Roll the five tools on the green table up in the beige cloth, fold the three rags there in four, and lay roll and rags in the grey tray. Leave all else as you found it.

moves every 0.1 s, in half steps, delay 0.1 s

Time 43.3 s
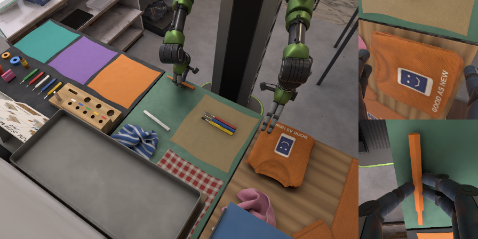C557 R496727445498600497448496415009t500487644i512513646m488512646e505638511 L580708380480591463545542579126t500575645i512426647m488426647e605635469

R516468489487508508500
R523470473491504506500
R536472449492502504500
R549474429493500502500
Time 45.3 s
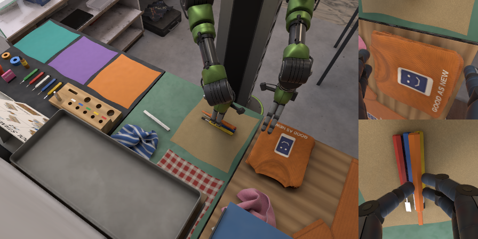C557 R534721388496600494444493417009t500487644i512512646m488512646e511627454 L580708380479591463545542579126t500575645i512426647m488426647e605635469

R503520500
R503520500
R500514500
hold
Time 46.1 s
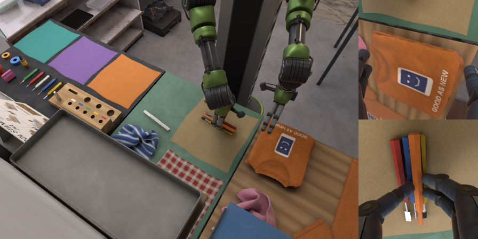C557 R535726388496600494444493417009t500487644i512512646m488512646e512624449 L580708380479591463545542579126t500575645i512426647m488426647e605635469

Rt500507498i500492497m500492497
Rt500502499i500497499m500497499
Rt500499500i500501500m500501500
Rt500498500i500503500m500502500
Rt500498500i500504500m500504500
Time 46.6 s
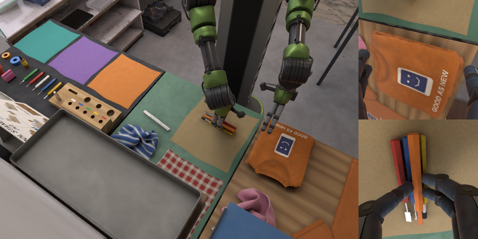C557 R535726388497600494444493417011t500485645i512513646m488513647e512624449 L580708380479591463545542579126t500575645i512426647m488426647e605635469

Rt500496500i500505500m500504500
Rt500497500m500506500
Rt500497500i500503500
Ri500502500
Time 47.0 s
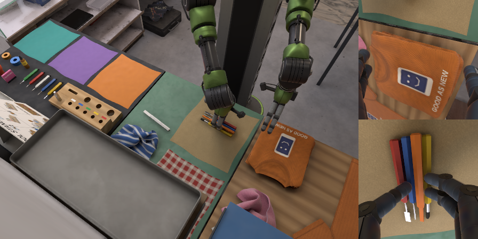C557 R535726388497600494444493417020t500481645i512518646m488518647e512624449 L580708380479591463545542579126t500575645i512426647m488426647e605635469

Rt500498500
hold
hold
hold
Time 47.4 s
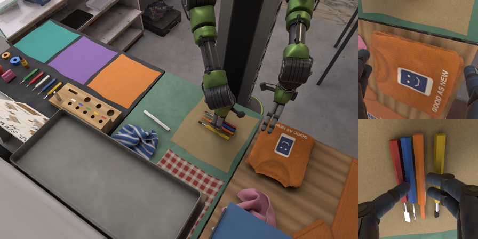C557 R535726388497600494444493417023t500479645i512519646m488520647e512624449 L580708380479591463545542579126t500575645i512426647m488426647e605635469

hold
hold
R500482507
R499468512
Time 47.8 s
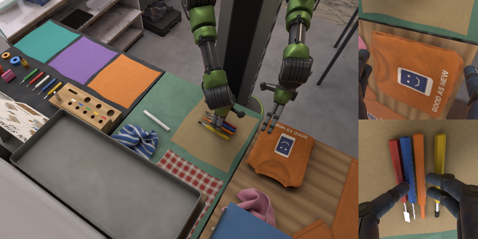C557 R535726388497600494444493417023t500479645i512519646m488520647e512624449 L580708380479591463545542579126t500575645i512426647m488426647e605635469

R496462515
R490466513
R477476510498500503500
R463482509494498505500
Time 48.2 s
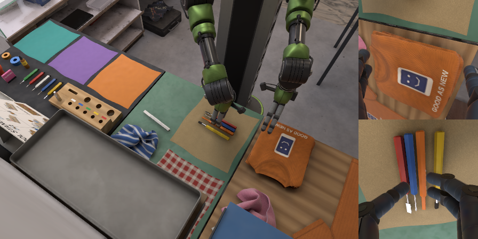C557 R534720390497600494444493417023t500479645i512519646m488520647e510628457 L580708380479591463545542579126t500575645i512426647m488426647e605635469

R440490510491498506500
R422490506488498506500
R405492506488498506500
R395494506488498509500
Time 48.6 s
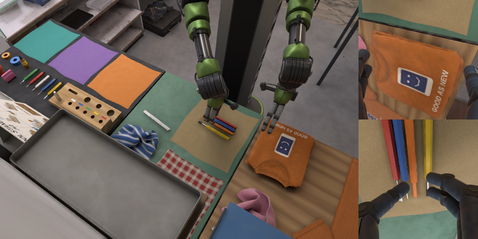C557 R524718390494599488446487417023t500479645i512519646m488520647e506632464 L580708380479591463545542579126t500575645i512426647m488426647e605635469

R394496507488498509500
R397498507490500507500
R401498508495504504500
R406502509500508500500
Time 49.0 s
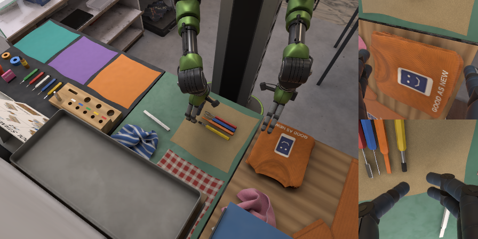C557 R505717391490598482447479418023t500479645i512519646m488520647e501634470 L580708380479591463545542579126t500575645i512426647m488426647e605635469

R408506508505510496500
R408510508506510495500
R410514510506510495500
R409516511506510495500
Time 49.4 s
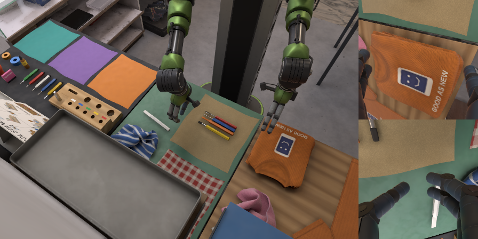C557 R489719392492598485442483420023t500479645i512519646m488520647e496633467 L580708380479591463545542579126t500575645i512426647m488426647e605635469

R409518511506510495500
R413520512506510495500
R440514510504508498500
R470506507
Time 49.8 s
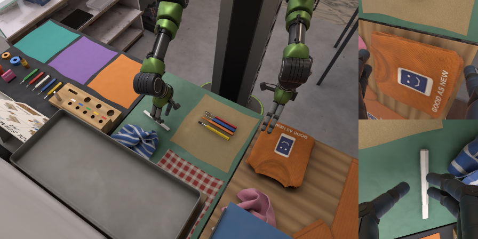C557 R475722394494599488437487423023t500479645i512519646m488520647e491631463 L580708380479591463545542579126t500575645i512426647m488426647e605635469

hold
hold
hold
R502500501
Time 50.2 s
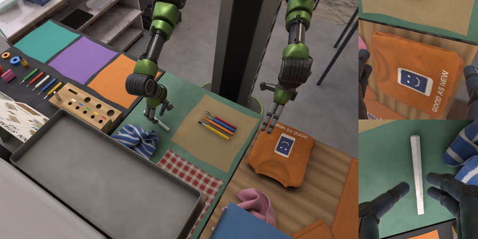C557 R472723395494599489436488424023t500479645i512519646m488520647e490630462 L580708380479591463545542579126t500575645i512426647m488426647e605635469

hold
R498506499504500498500
R494518495510502493500
R494526495513504492500
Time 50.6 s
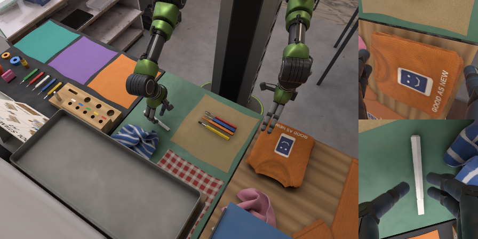C557 R471723394494599491436489424023t500479645i512519646m488520647e488629459 L580708380480591463545542579126t500575645i512426647m488426647e605635469

R495528496510504493500
R499524502
R500518503
R502512504
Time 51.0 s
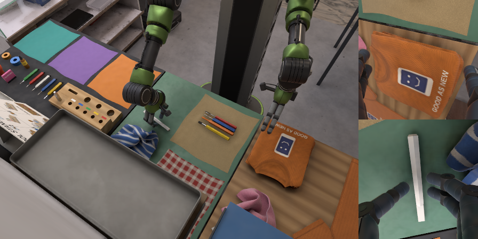C557 R471728394498600496434496425024t500479645i512519646m488520647e484623450 L580708380480591463545542579126t500575645i512426647m488426647e605635469

hold
hold
R499500502t500500501
hold
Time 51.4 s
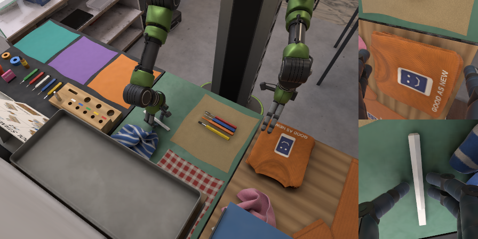C557 R471730394498600496434496425023t500479645i512519646m488520647e484622449 L580708380479591463545542579126t500575645i512426647m488426647e605635469

Rt500499501
hold
Rt500505500i500496500m500495500
hold
Rt500505500i500496500m500495500
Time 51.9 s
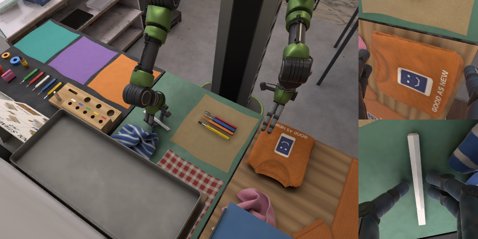C557 R471729394498600497434496425021t500480646i512518646m488518647e484622448 L580708380479591463545542579126t500575645i512426647m488426647e605635469

Rt500505500i500496500m500495500
Rt500505500i500496500m500495500
Rt500505500i500496500m500495500
Rt500499500i500495500m500499500
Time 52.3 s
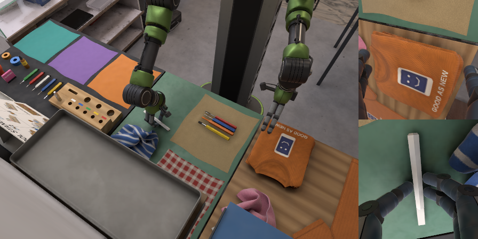C557 R471729394498600496434496425011t500485646i512514646m488513647e484622448 L580708380479591463545542579126t500575645i512426647m488426647e605635469

Rt500503499i500499500m500497499
Rt500508497i500495498m500494497
Rt500513495i500493497m500490496
Rt500514494i500491496m500490496
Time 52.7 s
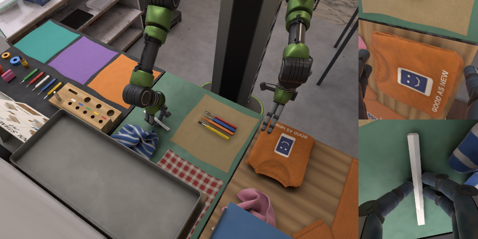C557 R471729394498600496434496425009t500486645i512513647m488512647e484622448 L580708380480591463545542579126t500575645i512426647m488426647e605635469

Rm500489496
Ri500491496
Rt500512495
R502502501
hold
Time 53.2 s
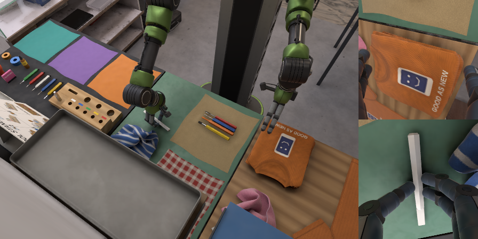C557 R471730394498600496434496425008t500487645i512512646m488512647e484622448 L580708380479591463545542579126t500575645i512426647m488426647e605635469

hold
hold
R502488501498492503500
R503474502494486505500
R506464502492480507500
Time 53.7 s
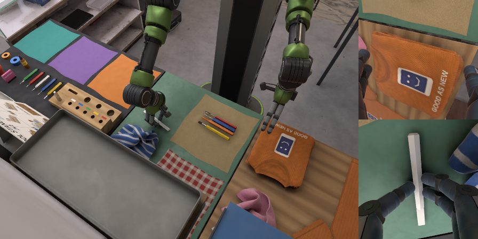C557 R471729394497600496436495423008t500487645i512512646m488512647e485624451 L580708380480591463545542579126t500575645i512426647m488426647e605635469

R509462502492482507500
R521464499494488505500
R535468497492494504500
R556472492492498504500
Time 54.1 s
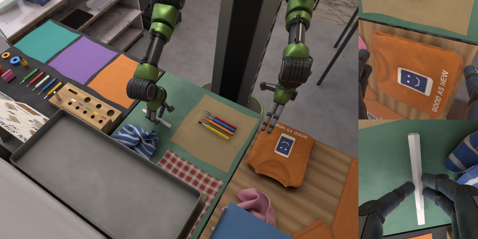C557 R473723393494599491444489418008t500487645i512512646m488512647e490629460 L580708380480591463545542579126t500575645i512426647m488426647e605635469

R576474490
R594476489495500504500
R604480489495500504500
R607484488492500504500
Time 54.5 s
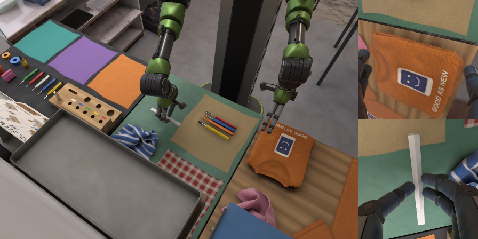C557 R486718391492599487444485418008t500487645i512512646m488512647e496632465 L580708380480591463545542579126t500575645i512426647m488426647e605635469

R602488487493500502500
R600494488
R600500488501500498500
R602504487504500495500
